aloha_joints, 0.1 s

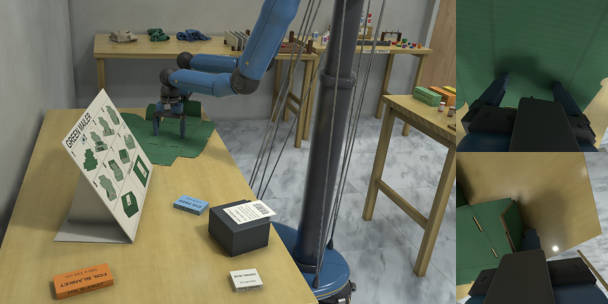R joints -3 7 84 -2 -92 3, 476 -203 23, -1 -4 -100, 0 -100 4, 0. L joints -24 14 74 0 -88 -67, 478 42 15, -1 0 -100, -100 1 1, 94. Torso joints 749. Base. Camera 57 1596 671, 11 -91 -41, -99 -15 6
[-0.411, 0.238, 1.289, 0.000, -1.537, -1.172, 1.00, -0.050, 0.122, 1.466, -0.035, -1.599, 0.047, 0.00, 0.749, 0.000, 0.000, 0.000]

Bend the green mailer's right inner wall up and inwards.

[-0.413, 0.237, 1.286, -0.002, -1.530, -1.169, 1.00, -0.047, 0.121, 1.471, -0.026, -1.599, 0.044, 0.00, 0.749, 0.000, 0.000, 0.000]
